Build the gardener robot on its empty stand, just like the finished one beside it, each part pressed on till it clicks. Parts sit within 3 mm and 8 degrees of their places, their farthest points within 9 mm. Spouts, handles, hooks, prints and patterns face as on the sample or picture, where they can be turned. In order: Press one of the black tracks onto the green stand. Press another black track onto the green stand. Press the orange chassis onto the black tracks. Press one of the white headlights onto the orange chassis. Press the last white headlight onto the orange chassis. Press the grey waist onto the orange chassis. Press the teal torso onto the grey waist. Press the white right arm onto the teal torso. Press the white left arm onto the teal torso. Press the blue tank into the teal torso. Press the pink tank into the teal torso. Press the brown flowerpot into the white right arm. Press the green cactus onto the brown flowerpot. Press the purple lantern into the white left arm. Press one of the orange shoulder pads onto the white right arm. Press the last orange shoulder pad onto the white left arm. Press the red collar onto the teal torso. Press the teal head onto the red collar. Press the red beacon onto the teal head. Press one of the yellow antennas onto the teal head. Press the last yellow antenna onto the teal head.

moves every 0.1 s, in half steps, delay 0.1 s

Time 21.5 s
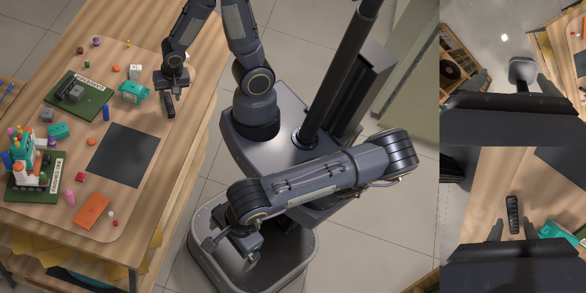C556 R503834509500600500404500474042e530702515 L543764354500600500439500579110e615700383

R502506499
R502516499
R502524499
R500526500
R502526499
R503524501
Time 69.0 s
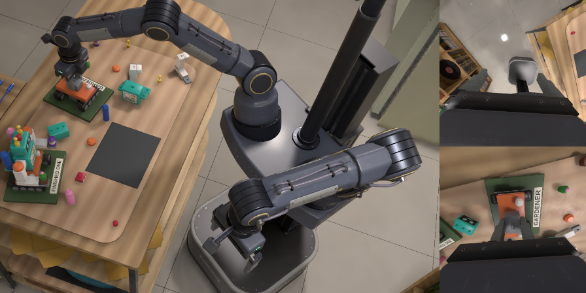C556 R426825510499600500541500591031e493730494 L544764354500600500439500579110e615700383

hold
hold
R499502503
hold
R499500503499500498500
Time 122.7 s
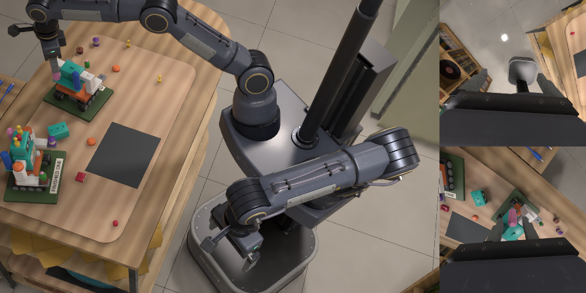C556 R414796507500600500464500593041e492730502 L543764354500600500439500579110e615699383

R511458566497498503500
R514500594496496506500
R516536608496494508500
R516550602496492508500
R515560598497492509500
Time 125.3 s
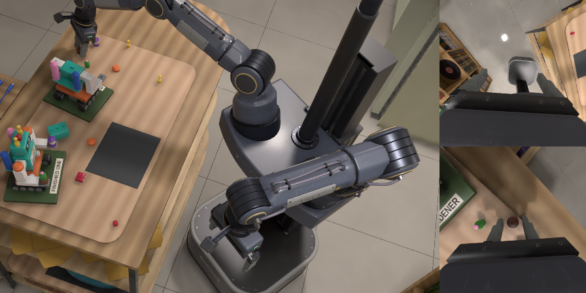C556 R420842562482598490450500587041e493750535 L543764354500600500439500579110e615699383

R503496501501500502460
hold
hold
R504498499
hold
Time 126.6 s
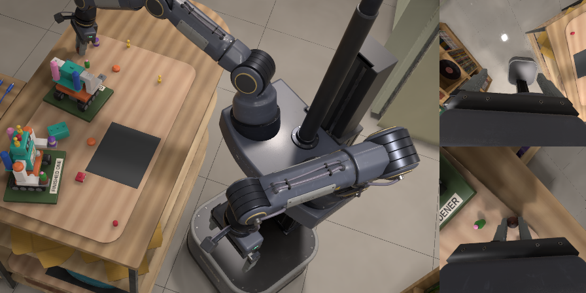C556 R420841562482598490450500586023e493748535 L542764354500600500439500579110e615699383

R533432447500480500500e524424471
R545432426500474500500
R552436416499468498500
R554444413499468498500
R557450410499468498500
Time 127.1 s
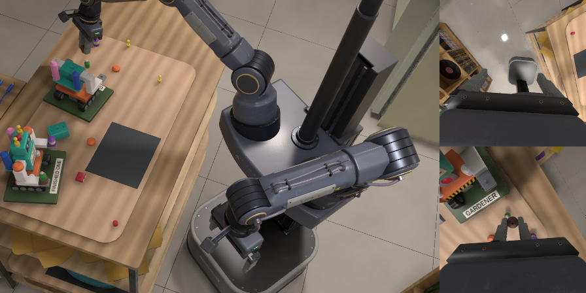C556 R428825547484598487434499576023e501729529 L543764354500600500439500579110e615699383

R558456407500466500500
R556460408500466500500
R549472419500468500500
R542482429499470498500
R532496450497476499500
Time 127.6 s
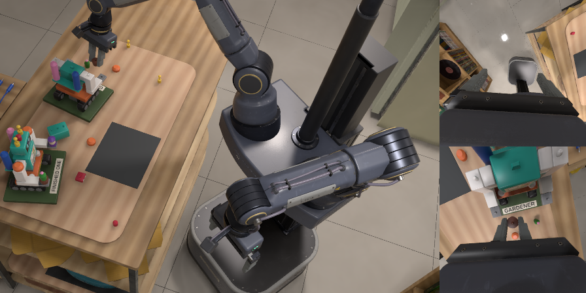C556 R442815525488598483416499554023e513714522 L543764354500600500439500579110e615699383

R523506467498482501500
R513508483
hold
hold
hold
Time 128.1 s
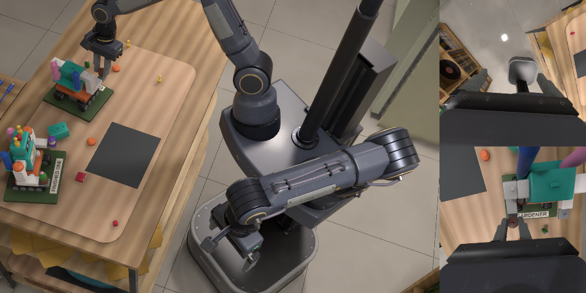C556 R446816517491598481409500542023e515712521 L543764354500600500439500579110e615699383

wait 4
R501504502
R501508502
R503510501
R504510499
R504510499
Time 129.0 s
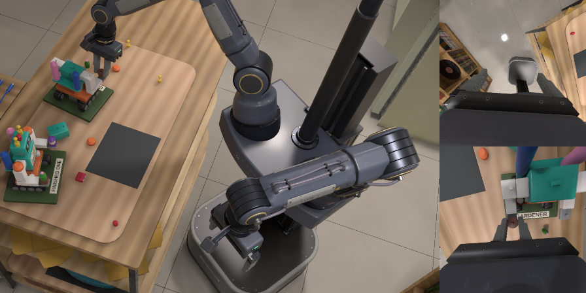C556 R446817517491598481409500542023e514712522 L543764354500600500439500579110e615699383

R502508499
R502504499
hold
hold
R502508499
R502518499
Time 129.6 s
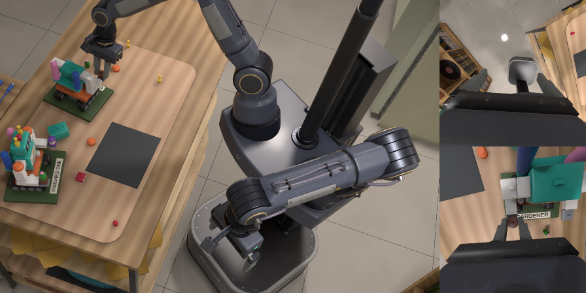C556 R446819517491598481409499542023e513713522 L543764354500600500439500579110e615699383

R502526499
R502534499
R502534499
hold
hold
R500520500
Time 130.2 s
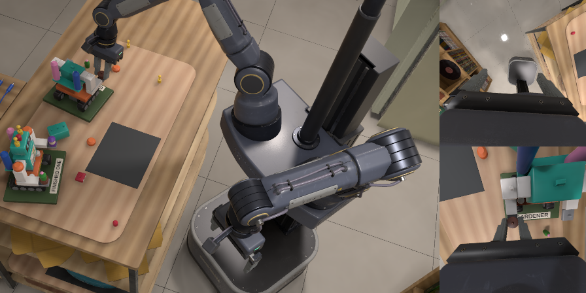C556 R446820517489597480409499542023e512714522 L543764354500600500439500579110e615699383

R501510502
R501500502501498497500
R503494501
R502492499
hold
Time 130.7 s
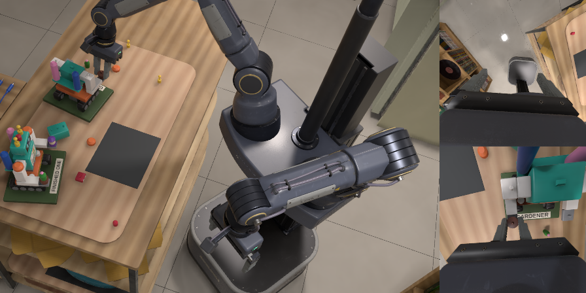C556 R446819517491598481409500541023e513713522 L542764354500600500439500579110e615700383

hold
hold
R502498499
R503502501500500500512
hold
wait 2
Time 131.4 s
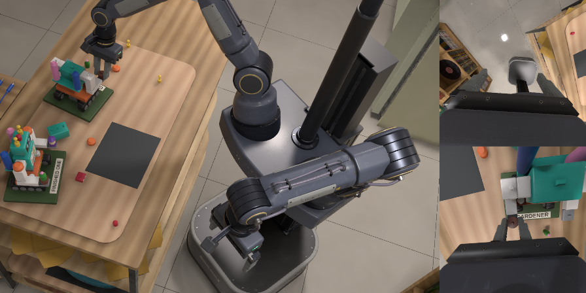C556 R446819517491598481409500542027e513713522 L543764354500600500439500579110e615699383

R502496499
R502478499
R499460504
R487456525503498501500
R472468549506496498500
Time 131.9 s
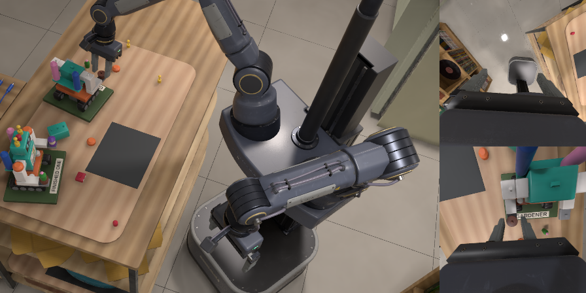C556 R446816517491598481409500542035e514712522 L543764354500600500439500579110e615699383

R458500571510492497500
R449530584511490496500
R452554585513488496500
R456560577515488495500
R464562564515488495500
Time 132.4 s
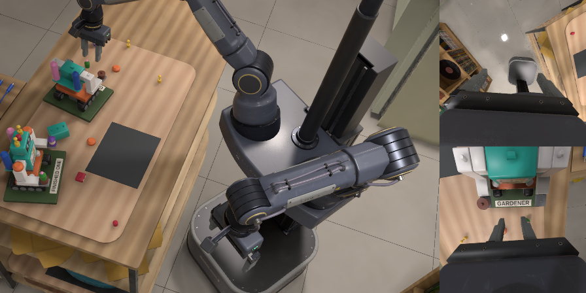C556 R435818534495599488406499535035e505722524 L542764354500600500439500579110e615699383

R474556550513490496500
R485546530512492498500
R493534517510494499500
R498518507
R501506502502498499500
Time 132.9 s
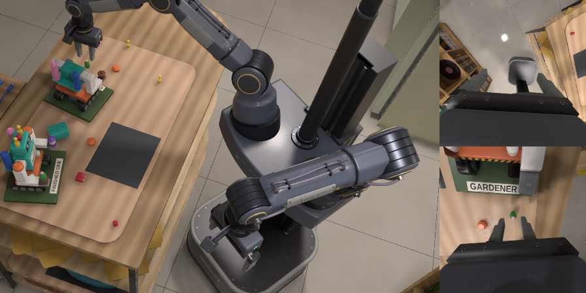C556 R429831546500600499404500527035e495736526 L543764354500600500439500579110e615699383

R502498499
hold
hold
hold
R504504499
R504514499
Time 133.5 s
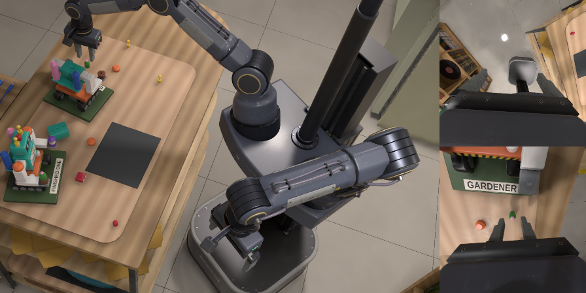C556 R429833546500600500403500526035e494737526 L543764354500600500439500579110e615699383

R504524499
R502528499
R502530499
R503528501
R504520501
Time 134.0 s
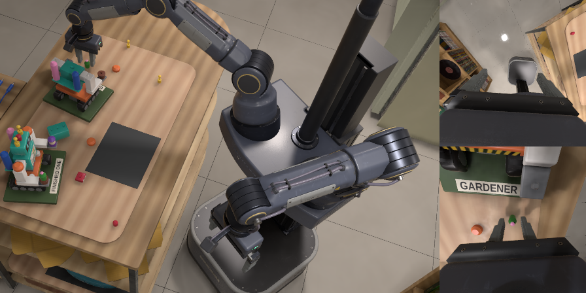C556 R429840546500600500403500526035e493740526 L543764354500600500439500579110e615699383

R504514499
hold
R502500499
hold
R503498501501500502465
hold
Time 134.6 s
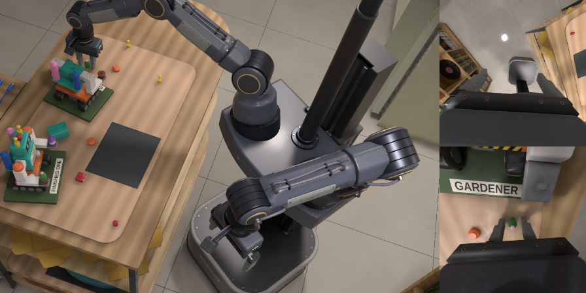C556 R429842546500600500403500526035e492742526 L543764354500600500439500579110e615699383

R502496499500500500500
R502496499
hold
hold
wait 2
R505478496
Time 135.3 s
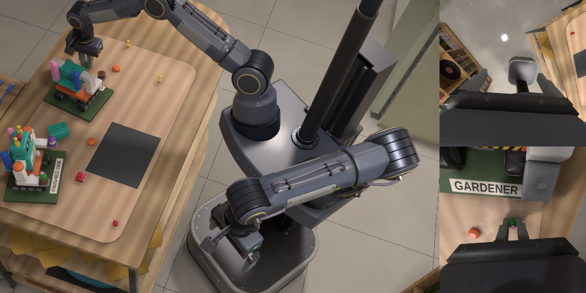C556 R429842546500600500403500526016e492742526 L543764354500600500439500579110e615699383

R508454491
R517430475500498500500
R529420459500496500500
R538412441500494500500
R543416433500494500500
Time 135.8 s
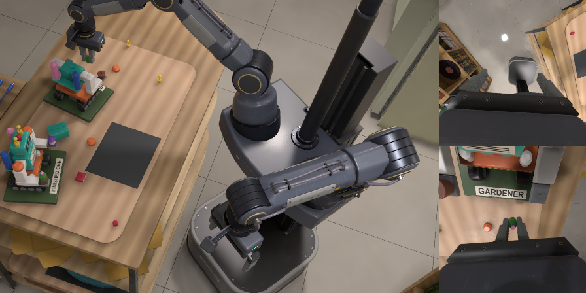C556 R433826538499600500403499524016e499727522 L543764354500600500439500579110e615699383

R546422428500494500500
R547428426499494498500
R545444431499494498500
R539462439499494498500
R529486455500494500500
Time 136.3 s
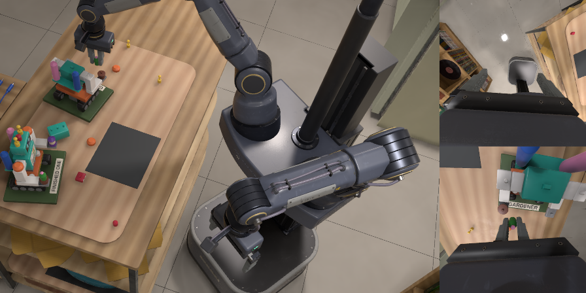C556 R443811522500600500402500519016e510714517 L543764354500600500439500579110e615699383

R519506473
R510510486
hold
hold
hold
R503504501498498501500
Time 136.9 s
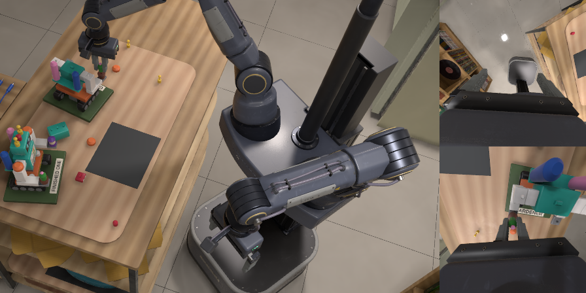C556 R446811517500600500401500517016e513711516 L543764354500600500439500579110e615699383

R503508501
R503512501
R502510499
R502510499
R502508499
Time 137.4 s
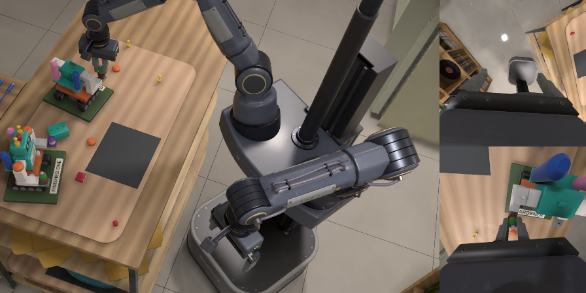C556 R446814517500600499401500516016e512712516 L543764354500600500439500579110e615699383

hold
hold
hold
R502508499
R503514501
R503520501
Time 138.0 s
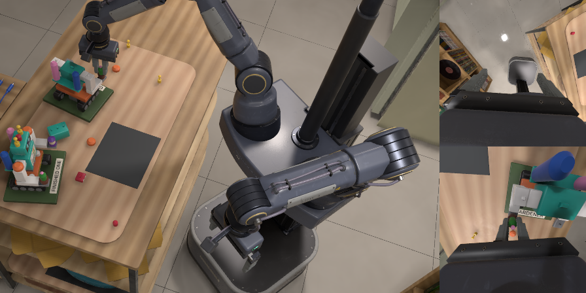C556 R446815517499600500401499516016e511712516 L543764354500600500439500579110e615699383

R502526499
R502526499
hold
hold
R502512499
R502500499499500498512
